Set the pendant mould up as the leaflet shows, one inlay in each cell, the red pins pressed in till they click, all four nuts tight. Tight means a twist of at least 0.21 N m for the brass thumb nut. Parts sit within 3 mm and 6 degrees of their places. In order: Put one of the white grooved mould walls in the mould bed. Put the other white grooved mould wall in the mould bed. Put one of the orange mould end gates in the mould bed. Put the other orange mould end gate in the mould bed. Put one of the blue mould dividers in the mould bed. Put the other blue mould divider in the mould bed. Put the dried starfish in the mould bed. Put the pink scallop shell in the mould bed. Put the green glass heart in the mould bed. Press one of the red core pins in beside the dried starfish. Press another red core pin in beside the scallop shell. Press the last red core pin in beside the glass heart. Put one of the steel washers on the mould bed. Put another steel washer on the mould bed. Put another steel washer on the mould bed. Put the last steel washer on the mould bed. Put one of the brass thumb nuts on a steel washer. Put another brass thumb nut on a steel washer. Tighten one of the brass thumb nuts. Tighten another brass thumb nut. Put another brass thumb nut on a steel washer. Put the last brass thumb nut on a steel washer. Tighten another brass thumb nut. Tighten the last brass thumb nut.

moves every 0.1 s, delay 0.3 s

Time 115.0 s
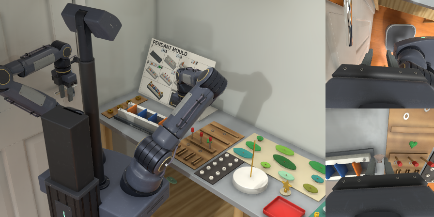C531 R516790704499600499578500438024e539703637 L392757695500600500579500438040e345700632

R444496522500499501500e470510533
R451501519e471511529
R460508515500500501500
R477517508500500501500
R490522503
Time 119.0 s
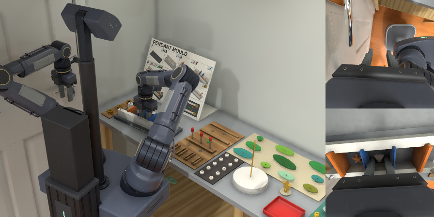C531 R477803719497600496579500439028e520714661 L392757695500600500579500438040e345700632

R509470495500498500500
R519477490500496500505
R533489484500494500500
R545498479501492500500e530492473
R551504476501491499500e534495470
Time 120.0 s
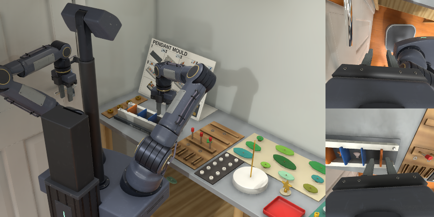C531 R504788707498600498588501453033e539704639 L392757695500600500579500438040e345700632

R554506475501491499500
R553506475501491499500
R551507475500490499500e516504471
R548508477500491499500
R535511484500494500500
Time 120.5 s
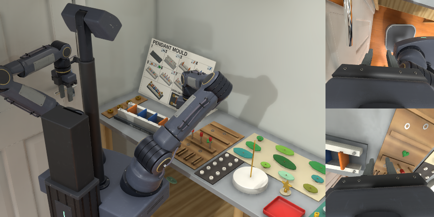C531 R533792694499600500595501470033e550704622 L392757695500600500579500438040e345700632

R516513492500497500500
R505510497
hold
hold
hold
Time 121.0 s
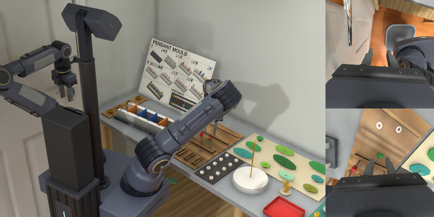C531 R551798686500600500598500481033e555707615 L393757695500600500579500438040e345700632

hold
R499502500501499500500
R499505500501497500500
R500510500500495500500
R500515501500494500500
R500516501500496500500
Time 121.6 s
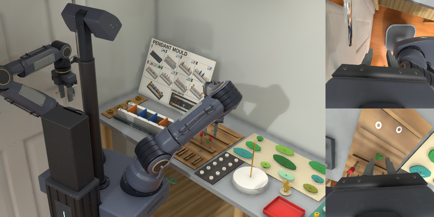C531 R551800686500600500599500484033e555708615 L392757695500600500579500438040e345700632

R499515500500498500500
R499510499
R500505499
R500502499
hold
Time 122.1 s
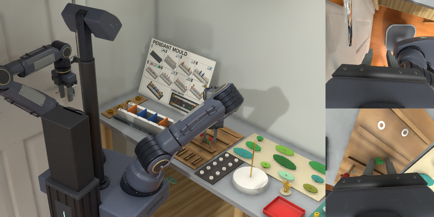C531 R551807687500600500599500489033e557711618 L393757695500600500579500438040e345700632

hold
R500500499500500500484
hold
hold
hold
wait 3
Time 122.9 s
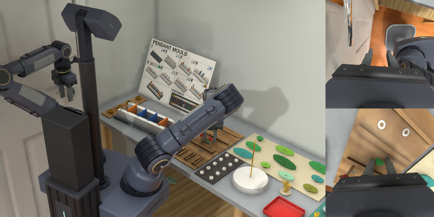C531 R551807686500600500599500489024e557712618 L392757695500600500579500438040e345700632

hold
R499495500
R499488500
R500477500e497492493
R500469499e495489490
R500464499e492486490
R498463500e491485492
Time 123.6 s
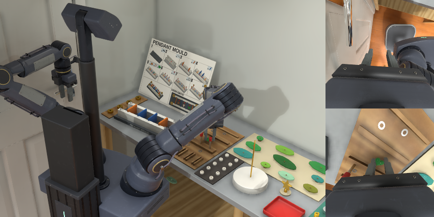C531 R551802687500600500599500489024e556710616 L393757695500600500579500438040e345700632

R490468503500499500500e492488497
R480475508500498500500
R466487514499497500500
R454495519499496501500
R446500523499495501500
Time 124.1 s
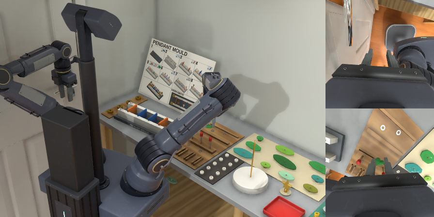C531 R547786688500600500600500491024e552703614 L392757695500600500579500438040e345700632

R444503524499495501500e489507535
R444503524500495501500e488509537
R443503524500495501500e484509538
R444502524500495501500e480509539
R446504523499496501500e477510538
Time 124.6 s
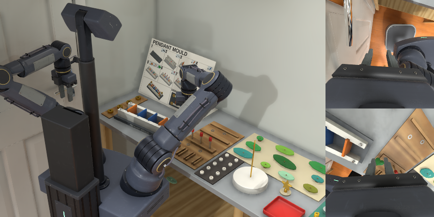C531 R520786700499600498600501499024e546705630 L392757695500600500579500438040e345700632

R453507520500496501500e479511534
R464513515500497501500
R478520508500498501500
R491524503
R498520499
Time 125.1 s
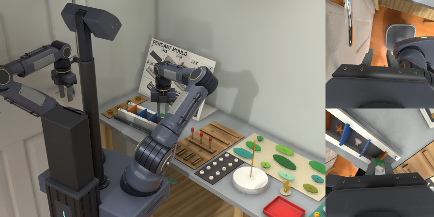C531 R494789712498600496600502506024e535710649 L392757695500600500579500438040e345700632

R500513499
R501505499
hold
R500500498
hold
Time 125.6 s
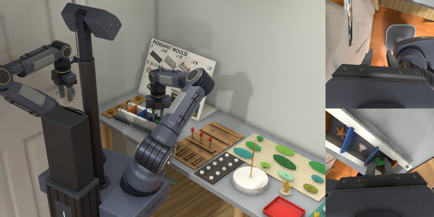C531 R491798713497600496600503507024e534714653 L392757695500600500579500438040e345700632

hold
R500500499
hold
R500502499
R500503499
R500504499
R500505499
R500505499
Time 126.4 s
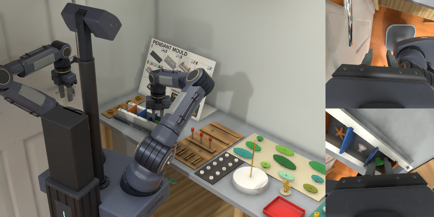C531 R491799713497600496600503507024e534715653 L392757695500600500579500438040e345700632

R500505499
R500505498
R500505498
R500504498
R499504497
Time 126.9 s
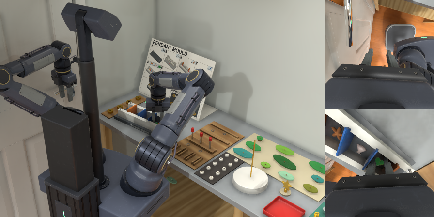C531 R491802713497600496600503507024e534716654 L392757695500600500579500438040e345700632

hold
hold
R500499499
hold
hold
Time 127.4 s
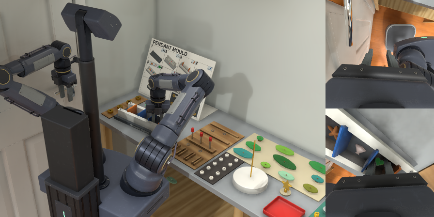C531 R491804712498600497600503507024e534716654 L392757695500600500579500438040e345700632

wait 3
R500499499501500500510
R500499499501500500503
R500499499500500500500
hold
hold
